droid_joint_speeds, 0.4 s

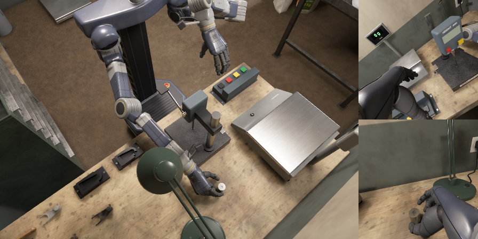R joints 16 80 -46 24 62 -33 34, 854 -205 935, 46 58 -67, 86 -48 18, 30, tips 15 16 124, 15 78 125, 6 44 74, -10 40 66, -22 39 60. L joints 22 111 -50 87 73 -109 59, 485 52 1142, 6 -7 -100, -100 4 -7, 96, tips 15 12 123, 21 -106 124, 4 -106 125, -13 -107 122, -28 -104 102. Torso joints 445. Camera 936 -450 1938, -37 27 -89, 62 78 -2

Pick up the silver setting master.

[-0.09, 0.00, 0.05, -0.16, 0.06, 0.08, -0.13, 0.69, 0.001, 0.002, 0.000, -0.001, -0.003, 0.000, 0.000, 0.000, 0.000, 0.000, 0.000, 0.000, 0.000, 0.000, 0.000, 0.00, 0.00, 0.00, 0.00, 0.00, 0.00, 0.00, 0.00, 0.000, 0.000, 0.000, 0.000, 0.000, 0.000, 0.000, 0.000, 0.000, 0.000, 0.000, 0.000, 0.000, 0.000, 0.000, 0.000]
